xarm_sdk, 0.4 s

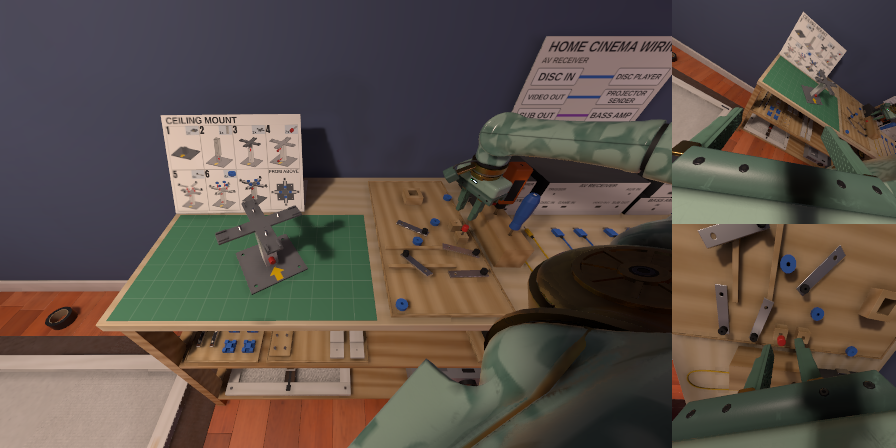R 308 -626 124, 4 -12 -99, 97 -25 7, 30. L 292 367 317, 67 -56 -48, -47 -83 32, 110. Base. Head -40 43. Camera 141 -53 530, 57 -47 -68, -64 -77 0
right.set_servo_cartesian([308.1, -625.6, 123.8, 176.0, 5.9, 75.0])
right.set_gripper_position(233)
left.set_servo_cartesian([291.6, 366.9, 317.1, 146.8, -54.6, -1.3])
left.set_gripper_position(850)
base.move(0.0, 0.0, 0.0)
head.move(-39.5, 42.6)

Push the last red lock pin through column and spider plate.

right.set_servo_cartesian([299.6, -643.9, 101.6, 179.7, 1.8, 66.4])
left.set_servo_cartesian([291.8, 367.0, 317.0, 146.8, -54.6, -1.3])
